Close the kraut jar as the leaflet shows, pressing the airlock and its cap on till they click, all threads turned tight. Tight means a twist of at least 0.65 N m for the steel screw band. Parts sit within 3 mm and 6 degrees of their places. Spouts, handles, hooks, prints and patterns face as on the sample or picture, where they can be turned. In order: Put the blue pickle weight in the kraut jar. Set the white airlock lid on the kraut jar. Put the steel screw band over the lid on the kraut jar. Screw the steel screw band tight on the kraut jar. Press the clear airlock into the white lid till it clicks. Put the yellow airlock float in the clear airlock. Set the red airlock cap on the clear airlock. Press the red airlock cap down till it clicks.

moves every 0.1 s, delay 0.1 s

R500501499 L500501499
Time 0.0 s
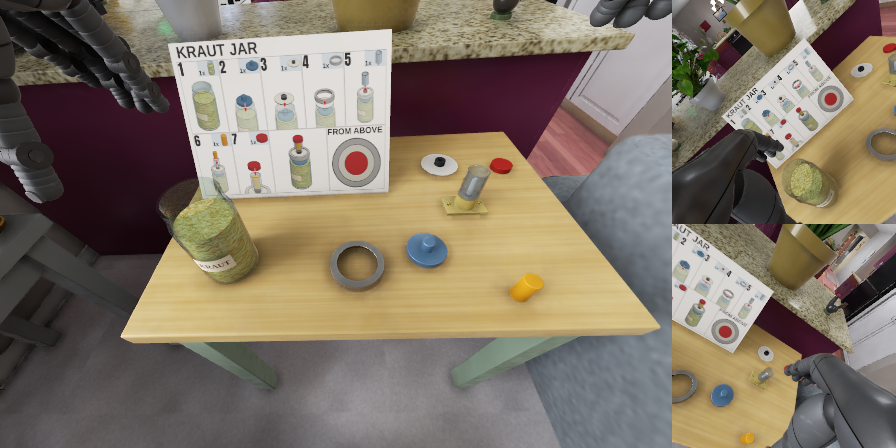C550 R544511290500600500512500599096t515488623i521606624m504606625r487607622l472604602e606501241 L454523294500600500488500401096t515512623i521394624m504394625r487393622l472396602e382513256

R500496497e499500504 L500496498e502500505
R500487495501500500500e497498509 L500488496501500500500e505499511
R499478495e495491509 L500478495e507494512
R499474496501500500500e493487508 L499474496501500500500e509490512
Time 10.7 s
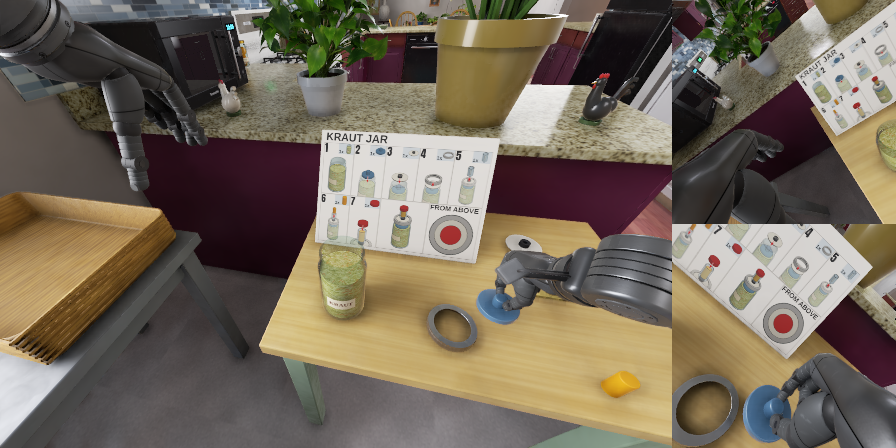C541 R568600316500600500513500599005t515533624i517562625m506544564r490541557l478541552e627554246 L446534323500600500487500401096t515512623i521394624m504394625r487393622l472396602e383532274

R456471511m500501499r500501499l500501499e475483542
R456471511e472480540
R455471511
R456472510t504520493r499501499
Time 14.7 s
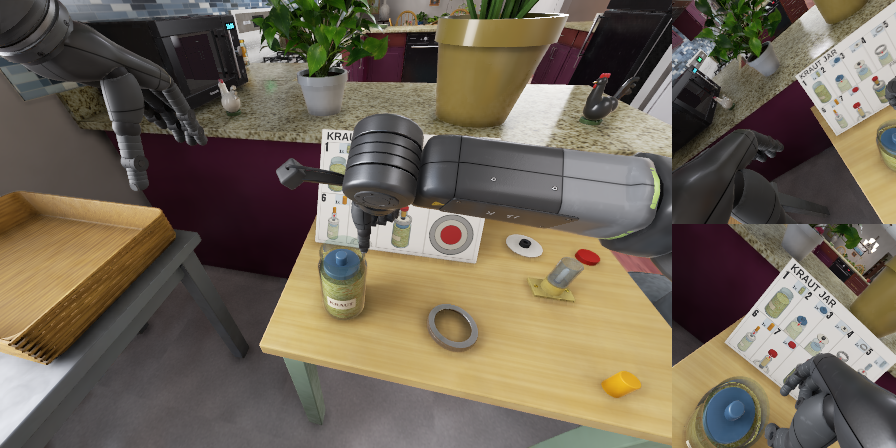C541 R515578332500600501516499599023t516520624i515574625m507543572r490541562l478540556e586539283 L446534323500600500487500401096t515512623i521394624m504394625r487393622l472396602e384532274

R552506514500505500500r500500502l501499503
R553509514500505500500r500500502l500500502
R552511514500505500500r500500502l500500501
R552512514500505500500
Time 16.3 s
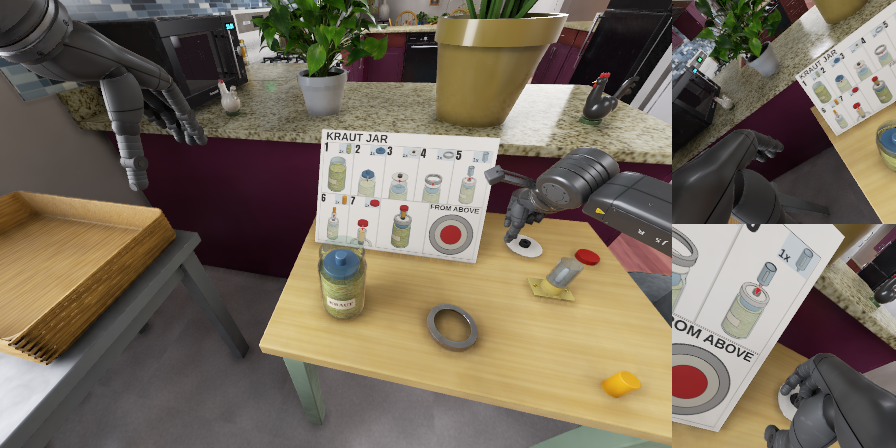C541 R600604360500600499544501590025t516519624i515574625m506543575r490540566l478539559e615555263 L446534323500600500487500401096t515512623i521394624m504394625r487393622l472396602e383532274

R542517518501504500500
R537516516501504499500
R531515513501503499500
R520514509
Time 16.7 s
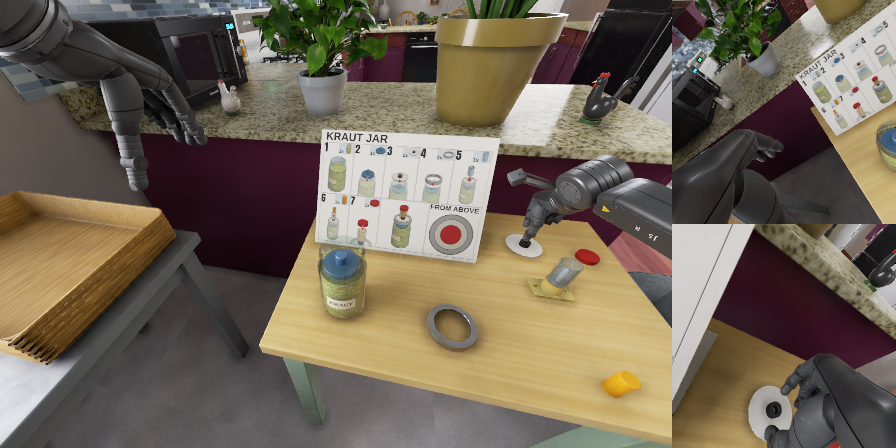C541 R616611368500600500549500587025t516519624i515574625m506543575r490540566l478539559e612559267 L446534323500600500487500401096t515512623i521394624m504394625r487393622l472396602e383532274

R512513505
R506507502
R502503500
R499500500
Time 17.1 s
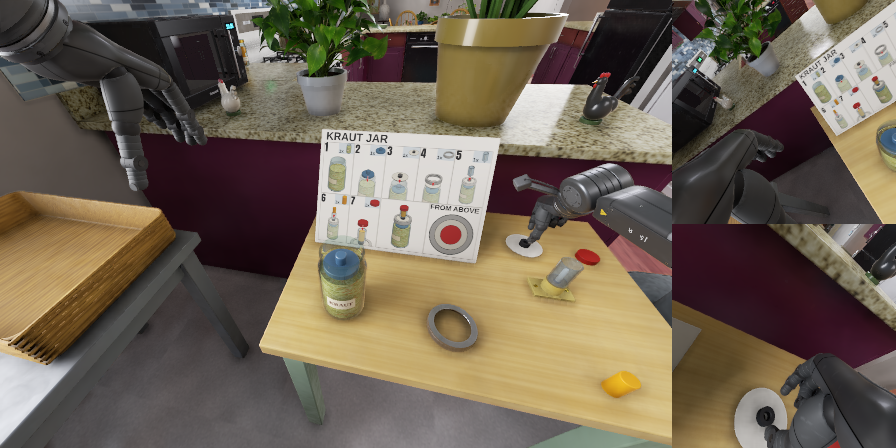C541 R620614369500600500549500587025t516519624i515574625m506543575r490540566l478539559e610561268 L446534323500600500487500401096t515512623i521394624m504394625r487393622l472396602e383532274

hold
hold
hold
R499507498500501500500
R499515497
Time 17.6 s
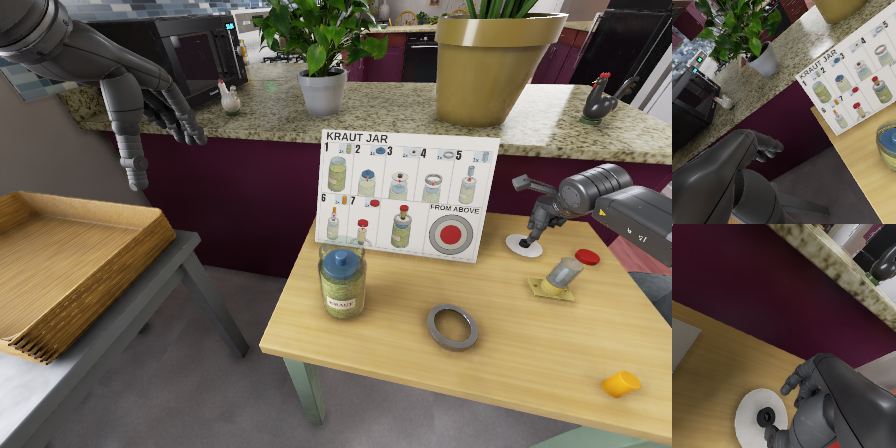C541 R619615369500600501550500587025t516519624i515574625m506543575r490540566l478539559e610561269 L446534323500600500487500401096t515512623i521394624m504394625r487393622l472396602e383532274

R499518497
R500514499
R500510499
R500506499
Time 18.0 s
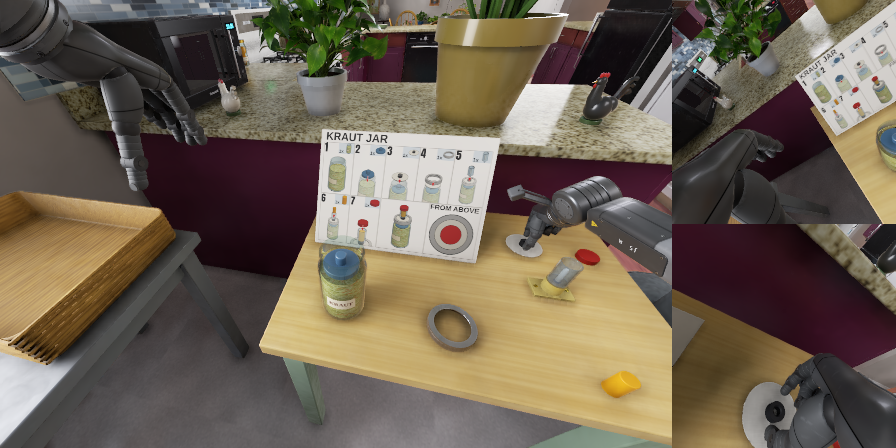C541 R619621369500600500550500587025t516519624i515574625m506543575r490540566l478539559e609564268 L446534323500600500487500401096t515512623i521394624m504394625r487393622l472396602e383532274

R500503499
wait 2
Rt499502500i499498500
Rt499504500i499496500
Ri500496500
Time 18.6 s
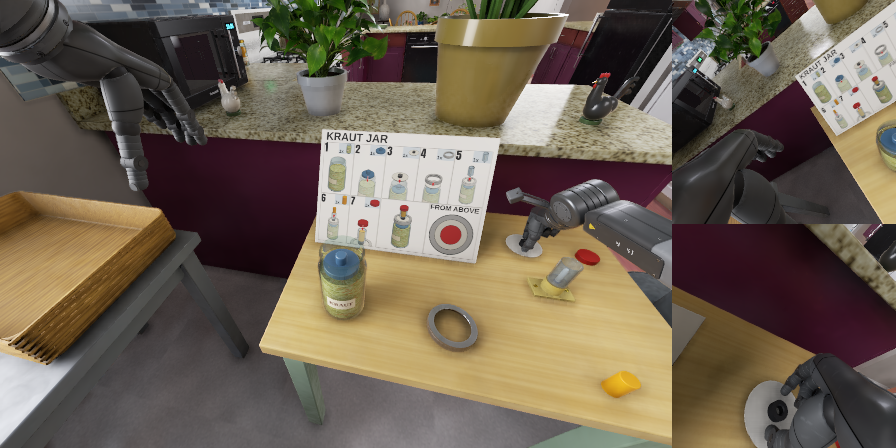C541 R619622369500600500550500587023t515521624i515573625m507543575r490540566l478539559e609564268 L446534323500600500487500401096t515512623i521394624m504394625r487393622l472396602e383532274

Rt500503500i500495500
Rt500503500i500495500
hold
Rt500503500i500495500
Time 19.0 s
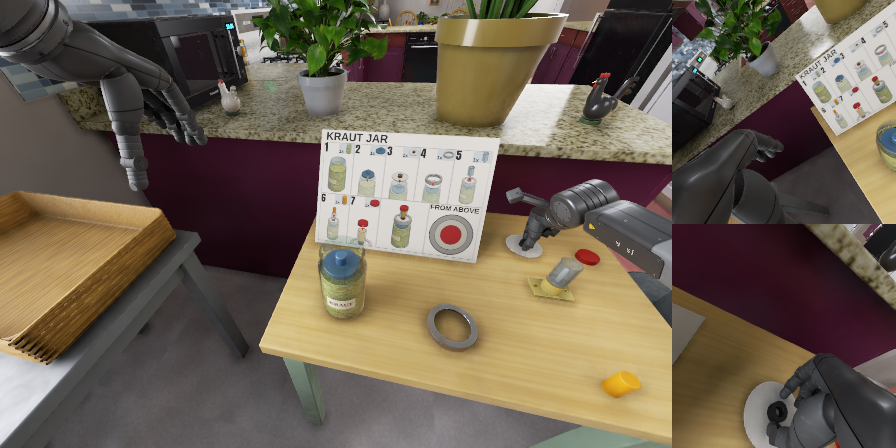C541 R619622369500600501550500587017t515524624i515568625m507543575r490540566l478539559e609564268 L446534323500600500487500401096t515512623i521394624m504394625r487393622l472396602e383532274

Rt500503500i500495500
Rt500498500
Ri501494500
Ri501494500
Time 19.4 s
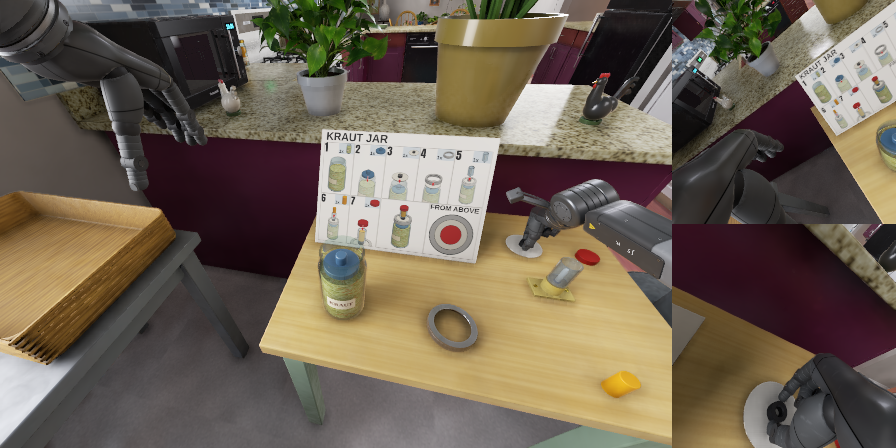C541 R619622369500600501550499587015t515524624i515563626m507543575r490540566l478539559e610564268 L446534323500600500487500401096t515512623i521394624m504394625r487393622l472396602e383532274

Ri501494500
Ri500494500
Ri500494500
Rt501506499i501496498m500500499
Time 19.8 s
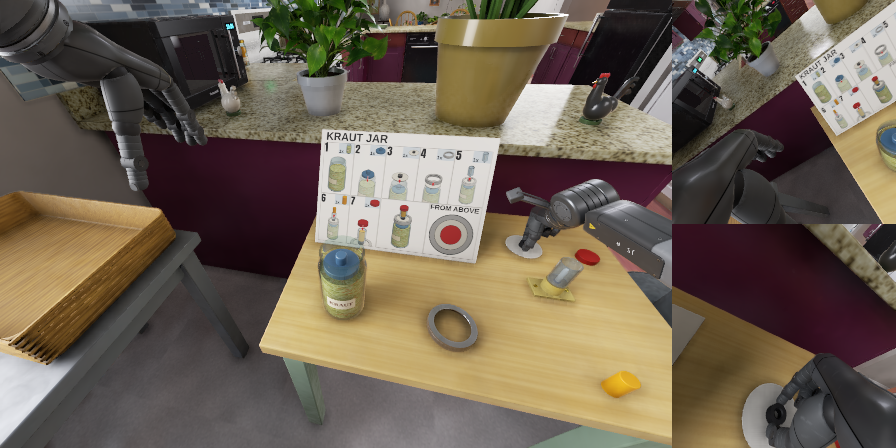C541 R619621369500600501550499587014t515521624i516557626m507543575r490540566l478539559e610564269 L446534323500600500487500401096t515512623i521394624m504394625r487393622l472396602e383532274

Rt501512498i501492496m500500497r500501498l500500498
R500501499t501517496i502488494r500500497l501500497
R500497500t501511498i502492497m500500497
R499492499t501506499i501496499m500500497r500500497l501501497
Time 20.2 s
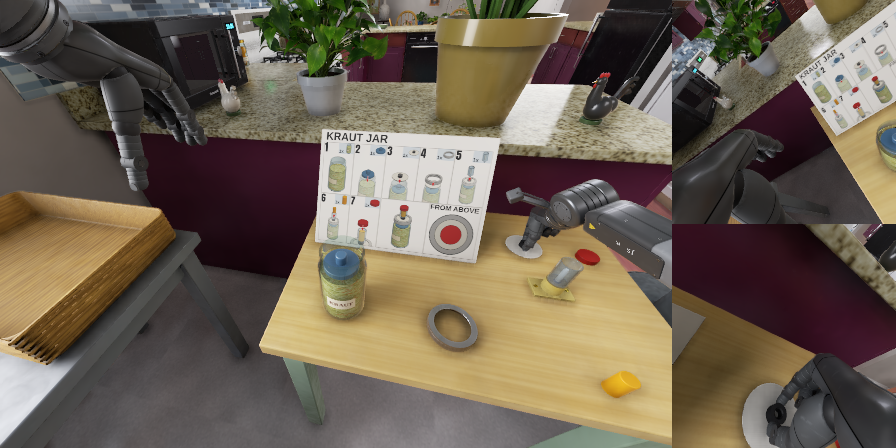C541 R619621369500600500550500587012t515524624i516557625m507543572r490540563l479539557e609564268 L446534323500600500487500401096t515512623i521394624m504394625r487393622l472396602e383532274

R494485496m500500497r500500497
R488479492m500500497l500500498
R479474488i500494498m500500497r500501497l500500498
R472469484
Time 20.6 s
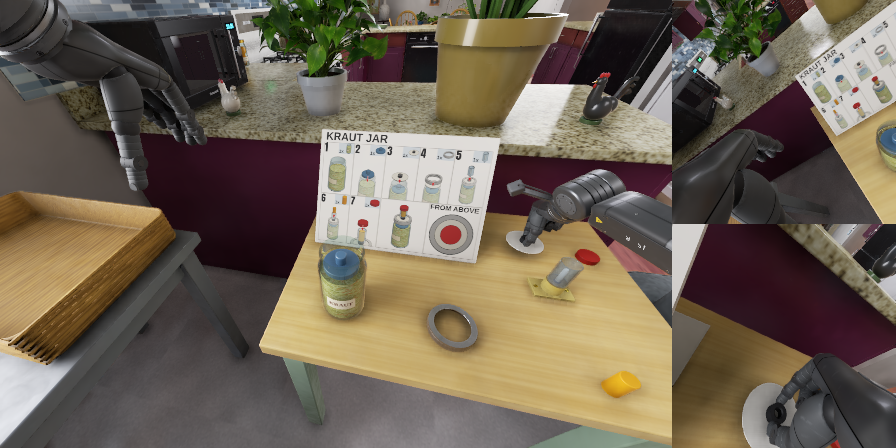C541 R614613366500600501550499587012t515524624i516558625m507544568r490540560l479540554e613560266 L446534323500600500487500401096t515512623i521394624m504394625r487393622l472396602e383532274

R466467481m500500497l500501498
R464466480t501508499i501492498r500501498
R462468480t501510498i501491497m500501497e503481496
R460469481t501511498i502490496r500501498l500501499
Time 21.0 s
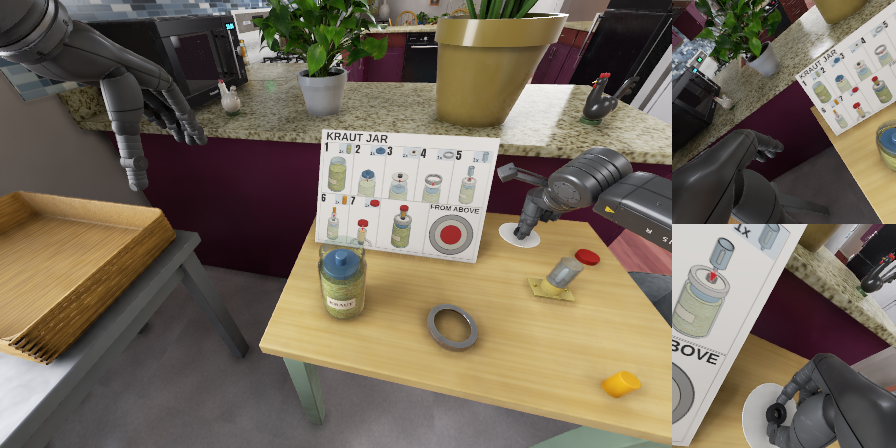C541 R599599358500600501550499587012t515524624i516558625m507544565r490542558l478541553e616553262 L446534323500600500487500401096t515512623i521394624m504394625r487393622l472396602e383532274

R457472481t501512498i502488496m500501498l500501499
R455476482t502514497i502487495r500501499l500501499
R453478484
R451480485
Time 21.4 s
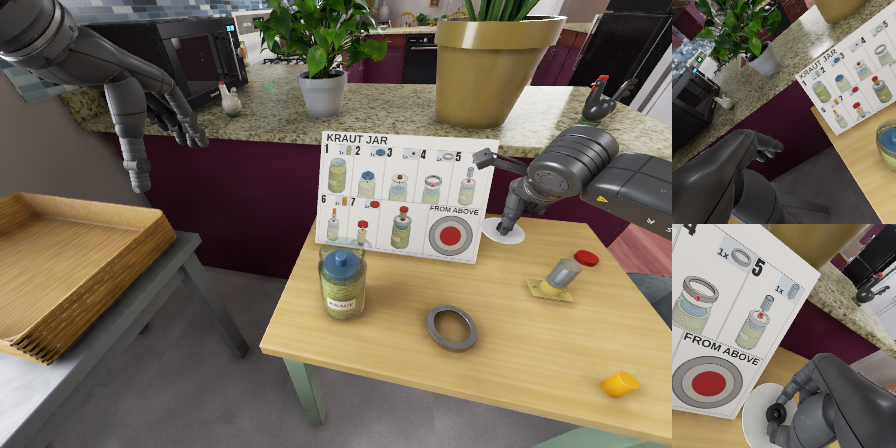C541 R581588351500600501550499587012t515524624i516557625m507545563r490543557l478542551e614548264 L446535323500600500487500401096t515512623i521394624m504394625r487393622l472396602e383532274

R450483485t502512497i502490496r499501499
R450485486t502513497i502488496
R449487488t502512497i502490496
R448488489t501510498i501491497
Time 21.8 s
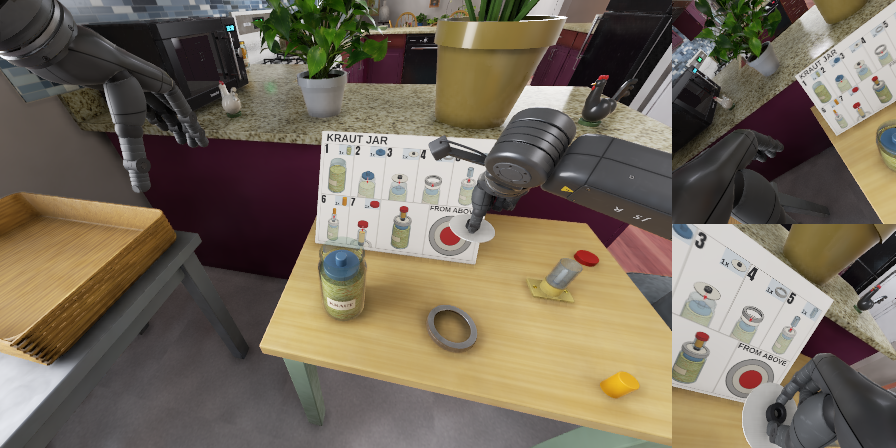C541 R560582345500600501550499587012t515525624i516558625m507545563r489543556l478542551e607544271 L446535323500600500487500401096t515512623i521394624m504394625r487393622l472396602e383532274

R447489488t501508498i501492497
R449491488t501505499i501495498
R448491487m500500501r500499501
R448491487l501499501
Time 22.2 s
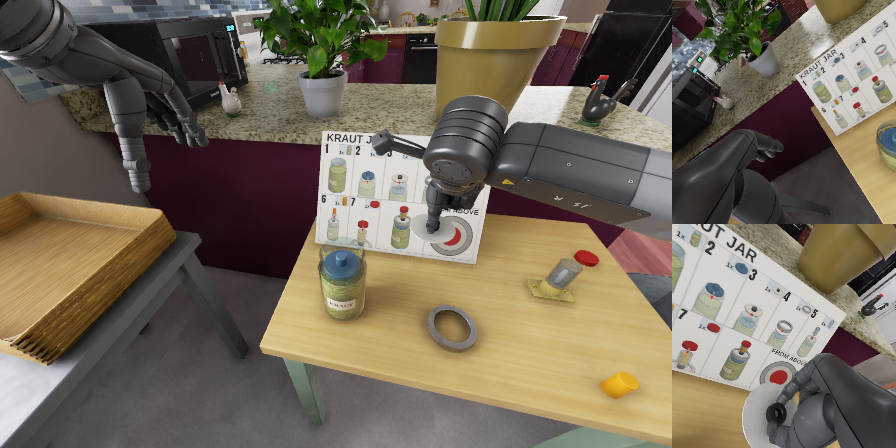C541 R537577340500600501550499587013t515524624i516558625m507545563r489543556l478542551e593540279 L446535323500600500487500401096t515512623i521394624m504394625r487393622l472396602e383532274

R448492487e463482514
R448493487m500500501r500500501e461478511
R450495486t500506499i500494498e459476508
R453498486i500494499e462479505
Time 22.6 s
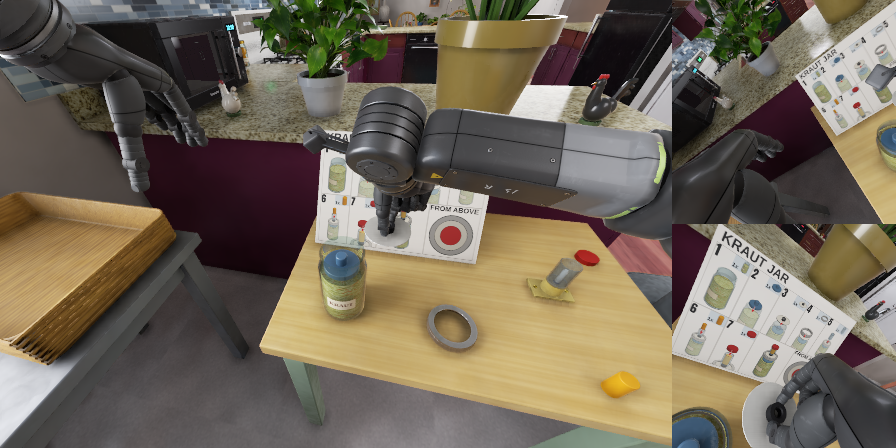C541 R515574334500600500550499587013t515524624i516558625m507545564r490542557l478541552e577531284 L446535323500600500487500401096t515512623i521394624m504394625r487393622l472396602e384532274

R460501488e466489505
R468503490t501506499e472498505
R476506492e478501504
R485508494 L501501499
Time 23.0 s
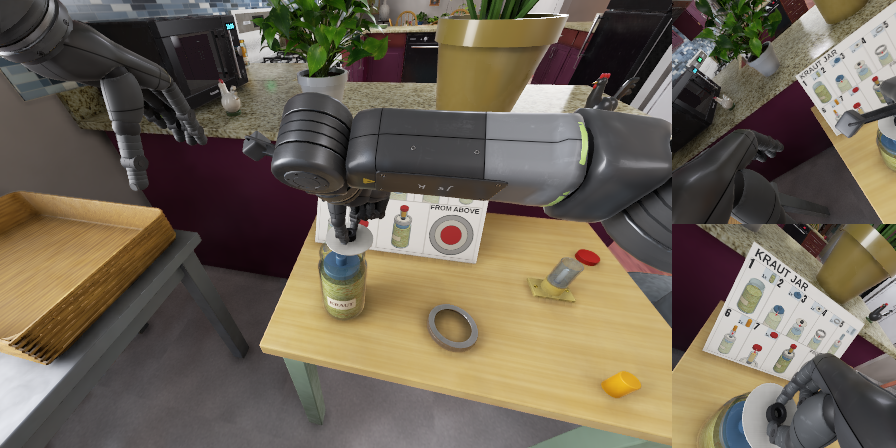C541 R501575330500600500550499587013t515524624i516558626m507545565r490542558l478541552e564528286 L447534323500600500487500401096t515512623i521394624m504394625r487393622l472396602e384532274

R493507497
hold
hold
hold
hold
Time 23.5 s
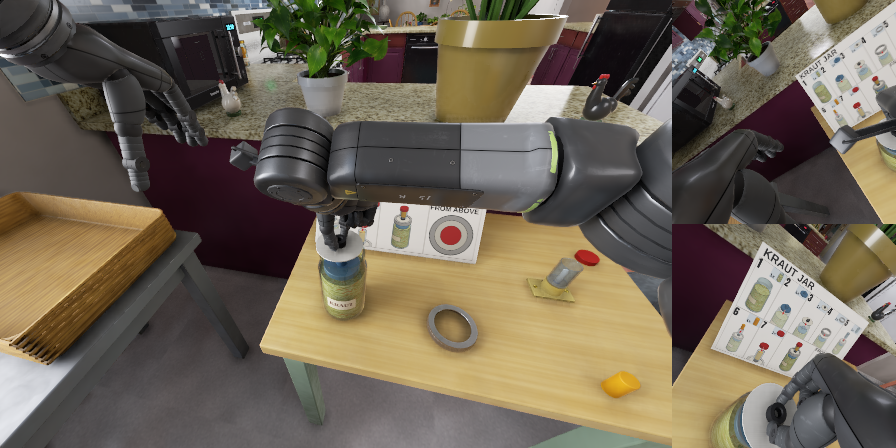C541 R499576330500600500550500587013t515524624i516558626m507545565r490542558l478541552e563529287 L447535323500600500487500401096t515512623i521394624m504394625r487393622l472396602e384532274

R503504499499500501500
R505509500
R505510500
R502508499
R500507499
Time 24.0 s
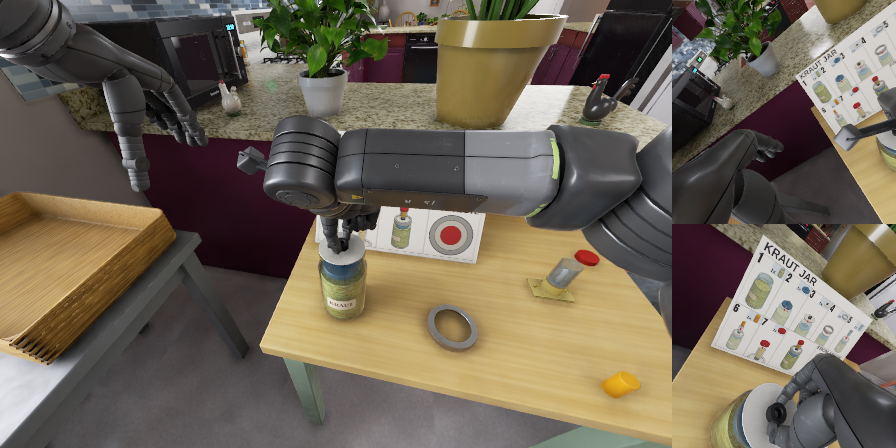C541 R500579330499600499550501587013t515524624i516558626m507545565r490542558l478541552e564531287 L447535323500600500487500401096t515512623i521394624m504394625r487393622l472396602e384532274

R500506499t501504499i501495498
R501504499t500501500i500498500
Rt500499500i500501500
Rt500499500i500502500
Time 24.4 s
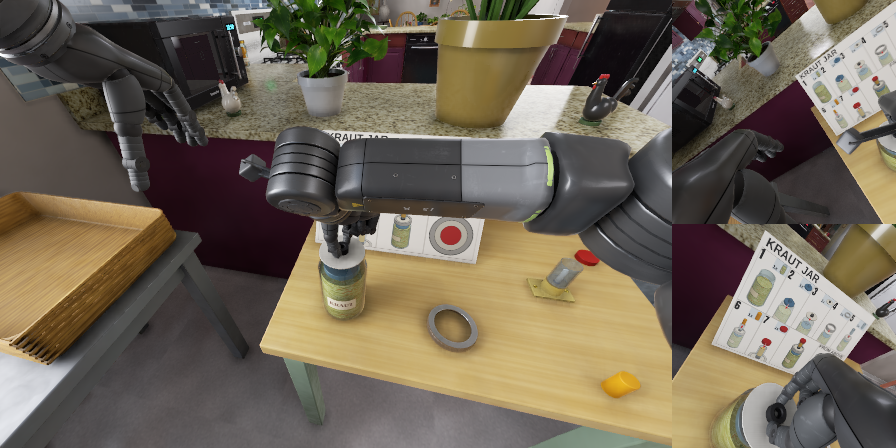C541 R500581330499600499550501587014t515523624i516558626m507545565r490542558l478541552e564532287 L447535323500600500487500401096t515512623i521394624m504394625r487393622l472396602e384532274

Rt500499500i500503500
Rt500498500i499503500
Rt500495500i499508500m500500501r500499501l500500501
Rt500497500i499513499m500498504r500500503
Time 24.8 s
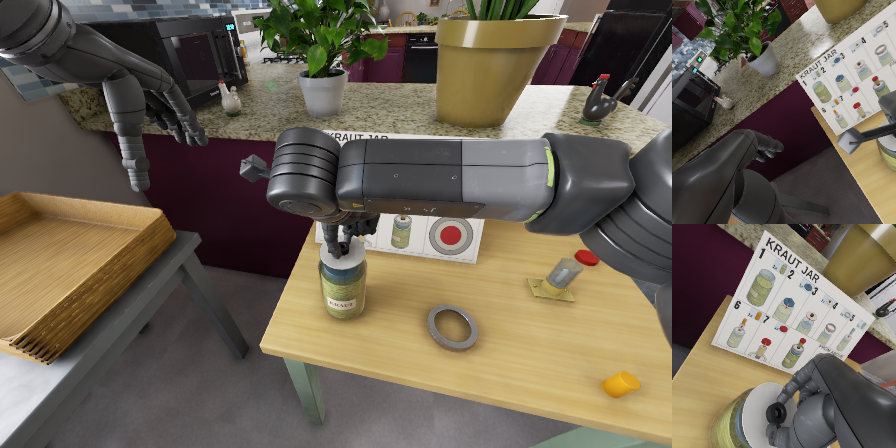C541 R500581330499600499550501587017t515521624i515561626m507545565r490542558l478541552e564532287 L447535323500600500487500401096t515512623i521394624m504394625r487393622l472396602e384532274

Rt500499500i499513499m500499503r500500504l501497503
Rt500503500i500506500m500497505r500500504l501498505
R500499499t500504500i500499500m499500506r500500503
R500493499r500500502
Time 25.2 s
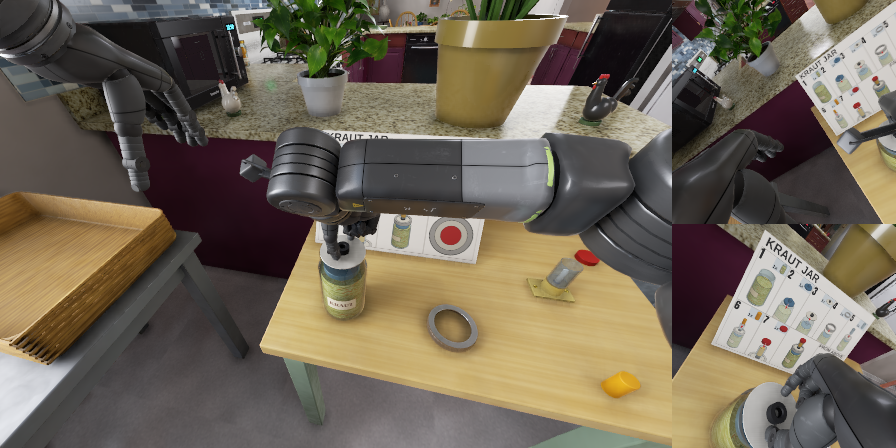C541 R500581330499600499550501587023t515520624i515573625m507542570r490542562l479538556e564532287 L447535323500600500487500401096t515512623i521394624m504394625r487393622l472396602e384532274

R502487499r500500502l500500502 L502501499
R511484501500499500500i500499500 L508504499
R522484504500497500500 L516508499
R535485506500493500500m500500501r500499501 L525512499500501500500
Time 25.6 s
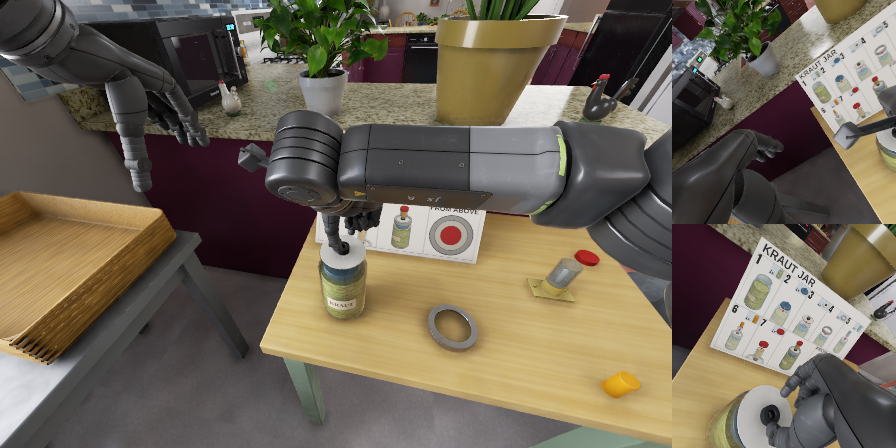C541 R501577330500600499549501587020t515523624i515571625m506543573r490542564l479539559e566529286 L448535323500600500487500401096t515512623i521394624m504394625r487393622l472396602e384532275

R543486508500490500500 L532516499500503500500
R549486509500489500500r500499501 L540521498500504500500
R551487509500488500500r500499501 L545524498500504500500
R553488509501488500500 L546525498500504500500e525499520
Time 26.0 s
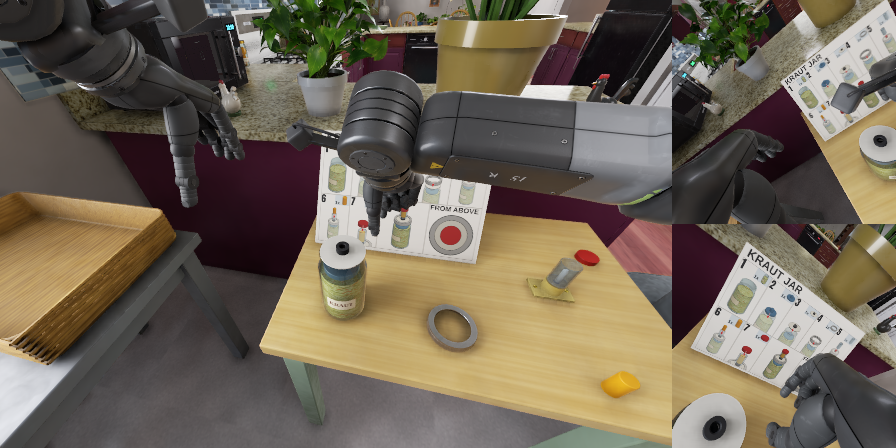C541 R521570334500600499536501593020t515523624i515571625m506543574r490541565l479539559e587528279 L463543323500600500483500401096t515512623i521394624m504394625r487393622l472396602e392532283

R554488509501488500500 L547527497500505500500e526499519
R553489508500488500500 L546527497501505500500
R553491508500488500500 L547528497501505500500
R553492508500488500500 L546529496500505499500
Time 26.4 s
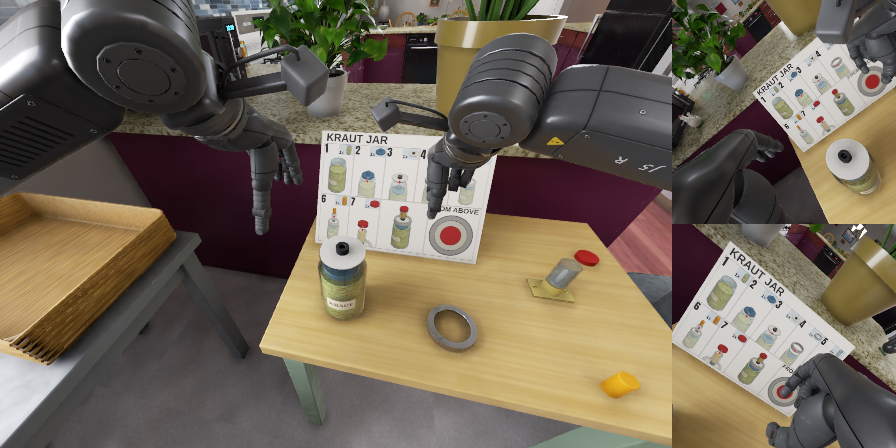C541 R543565339500600499519501598020t515523624i515571625m506543574r490540566l479539559e605532269 L482554323500600500476500403096t515512623i521394624m504394625r487393622l472396602e404533292

R553491508500488500500 L545529496500505499500
R551491507500488500500 L544530496500505500500
R548492507500488500500 L544530495500505500500e534506514
R542494506500490500500 L543530495500505500500
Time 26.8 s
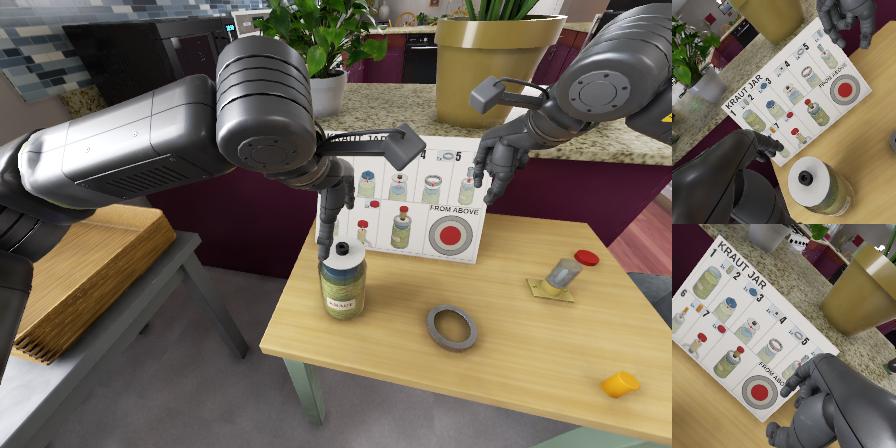C541 R565561342499600499501501600020t515523624i515571625m506543574r490540566l479539559e615536260 L502567321500600500469499405096t515512623i521394624m504394625r487393622l472396602e419537299

R535495505501493500500 L542530495500505499500
R526496504501496499500 L542532494500505499500
R519497503500498499500 L543532494501504499500
R509498501 L542533494501504500500
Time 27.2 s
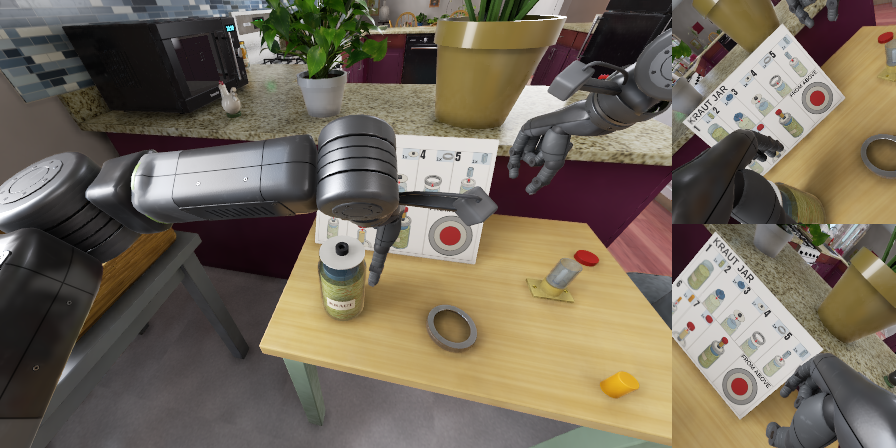C541 R579559345500600500492500600020t515523624i515571625m506543574r490540566l479539559e618538257 L520580320500600499462499407096t515512623i521394624m504394625r487393622l472396602e434543304

L540534493500505500500e536514504
R499500499 L539535493500505499500e534515502
L537536493501505499500
L534536491501505499500
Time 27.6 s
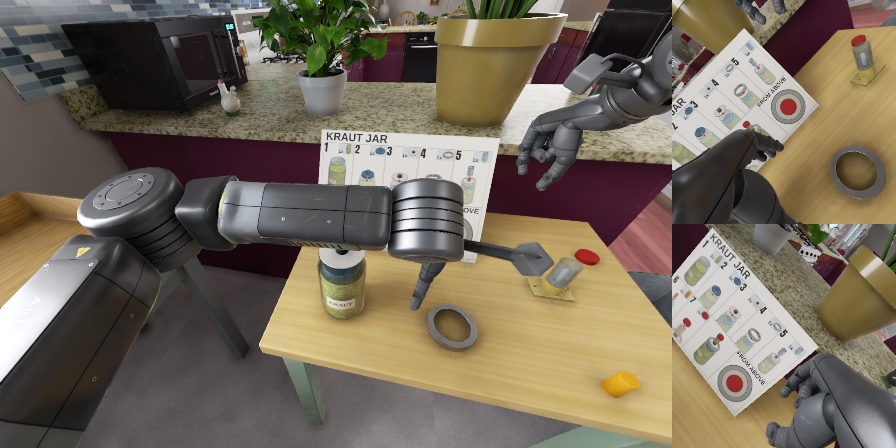C541 R581558345500600499491501600020t515523624i515571625m506543574r490540566l479539559e618537256 L538594317500600500456499410096t515512623i521394624m504394625r487393622l472396602e449549304

L530537491500504500500
L524534492500503500500
L518529494501502499500
L512522496501501499500
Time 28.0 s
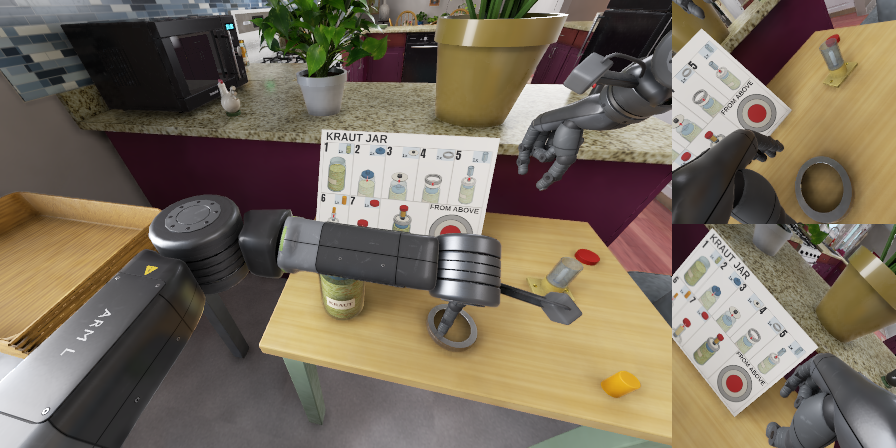C541 R581558345500600499492501600020t515523624i515571625m506543574r490540566l479539559e618537256 L549607314499600499451499413096t515512623i521394624m504394625r487393622l472396602e458556303

L507518497e506520497
L503510498e502517498
hold
hold
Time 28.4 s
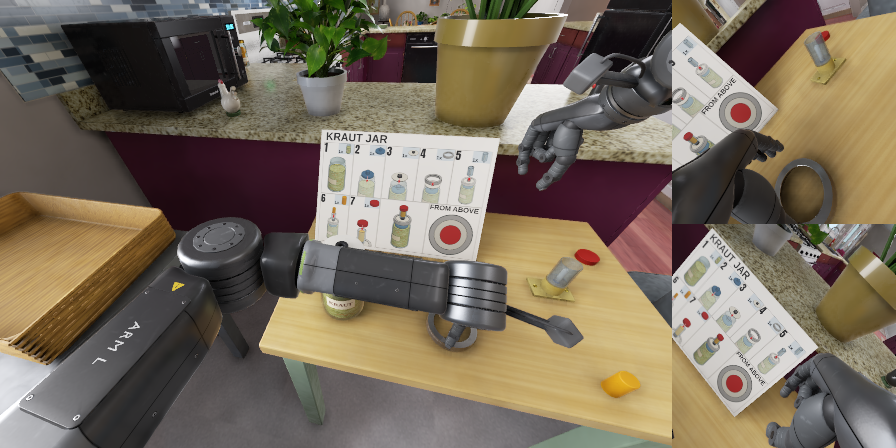C541 R581558345500600499492501600020t515523624i515571625m506543574r490540566l479539559e618537256 L553615313500600500451500413096t515512623i521394624m504394625r487393622l472396602e462564302

hold
hold
hold
R498500499 L498500500
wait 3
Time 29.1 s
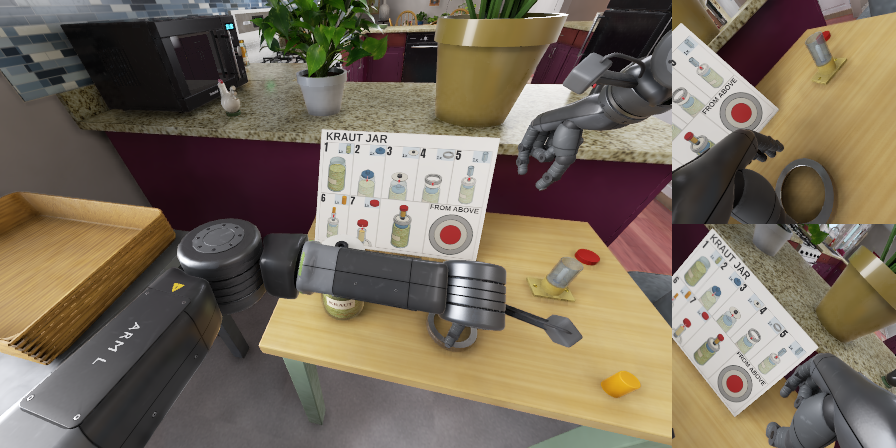C541 R581558345500600499492501600020t515523624i515571625m506543574r490540566l479539559e618537256 L553614313500600500451500413096t515512623i521394624m504394625r487393622l472396602e461564302

Rt500499500i500502500m500501501
Rt500485502i500518500m500504511r500499505l500500502
Rt500463497i500539493m498527535r498509529l501500515
Rt498452489i501549485m496565539r495545548l497521541
Rt498457483i506536486m498579522r494581536l492563539
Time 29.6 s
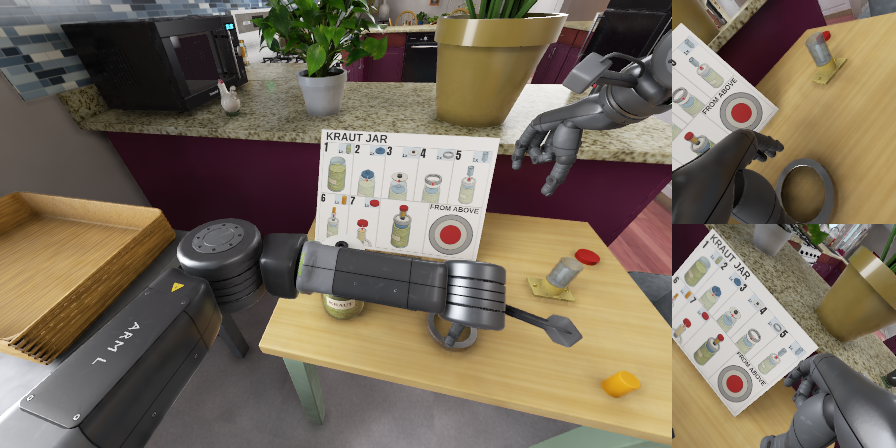C541 R581558345500600499492501600081t515491623i515607620m504567609r488548596l479539577e618537256 L553614313500600500451500413096t515512623i521394624m504394625r487393622l472396602e461564302

Rt499474485i503519491m499559502r498576513l489584510
Rt502487489i505510493m501527493r502545494l493563489
Rm501511495r503517493l499527483
Rr502510494l501508492
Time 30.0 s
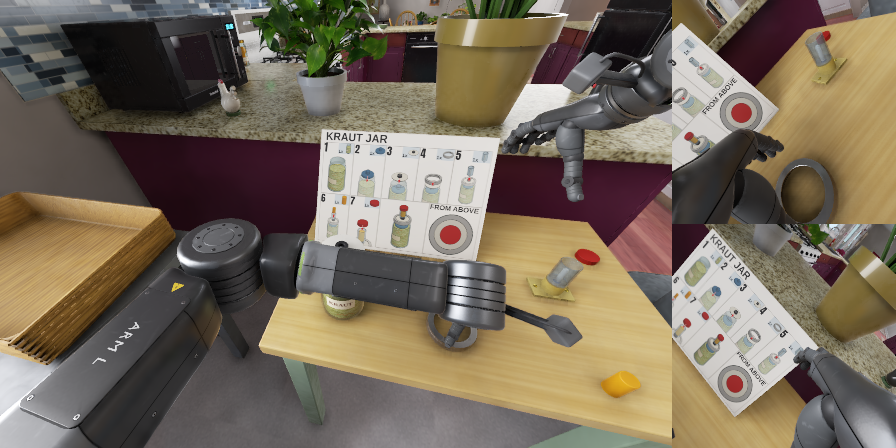C541 R581558345500600499492501600096t515464607i521628608m503627610r486623609l469620590e618537256 L553614313500600500451500413096t515512623i521394624m504394625r487393622l472396602e461564302

Rl501505495
Rl500504495 L500505498
Rl499503496 L501513496500501500500
L501519496
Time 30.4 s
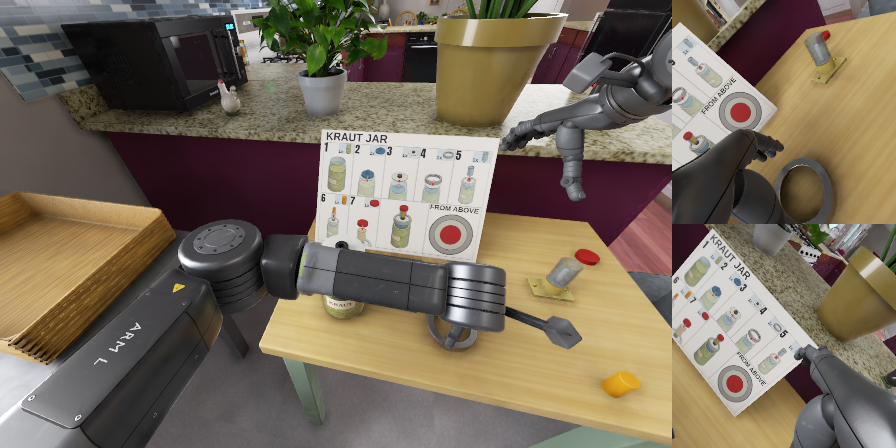C541 R581558345500600499492501600096t516463606i521630607m504630608r488631605l470624585e618537256 L553617312500600500450500413096t515512623i521394624m504394625r487393622l472396602e462565302

L500518498
L499514499e499515497
L499510499e498516497
L499505500e499511498
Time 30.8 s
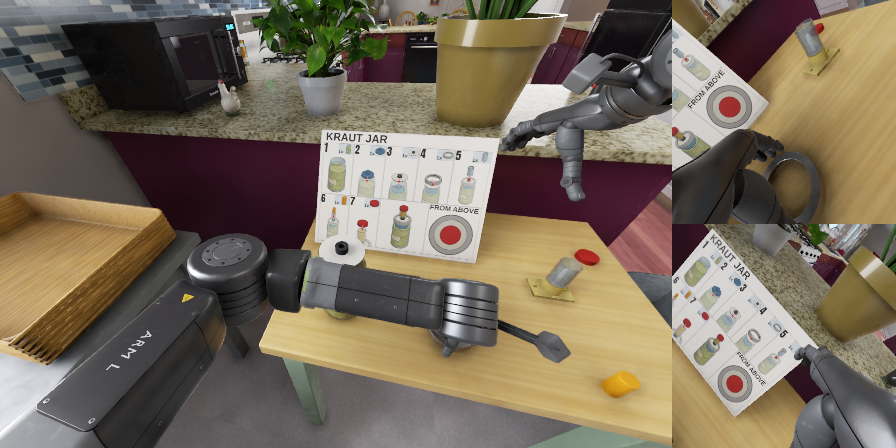C541 R581558345500600499492501600096t516463606i521630607m504630608r488631605l469625584e618537257 L553623312500600500450500414096t515512623i521394624m504394625r487393622l472396602e462571301

hold
hold
hold
Lt500496501i500505501m500505500r500505500l500503502
hold
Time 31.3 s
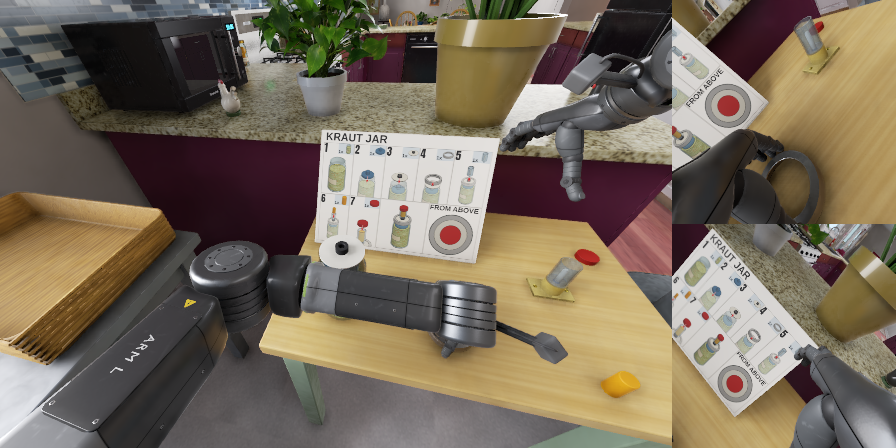C541 R581558345500600499492501600096t516463606i521630607m504630608r488631605l469625584e618537256 L553623312500600500450500413096t515512623i521394624m504394625r487393622l472396602e462572301

Li500505501m500505500r500505500l500503502
Lt500493500i500506500m500505500r500505500l500504502
Lt500494500m500505500r500505500
Lt500494500i500504500m500505500r500505500l500503502
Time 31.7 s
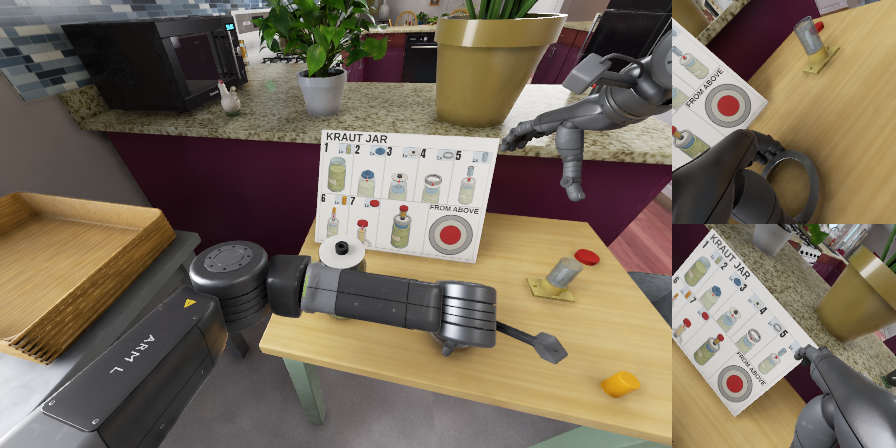C541 R581558345500600499492501600096t516463606i521630607m504630608r488631605l469625584e618537256 L553623312500600500450500414089t515505624i521402625m504401625r488400622l472401605e462572301

Lt500501500i500499500m500505500r500505500
Lt500494501i500503501m500501500r500506500l501504502
Lt500486502i500507501m500502500l500504502
Lt500478502i500510501m500503500l500503501
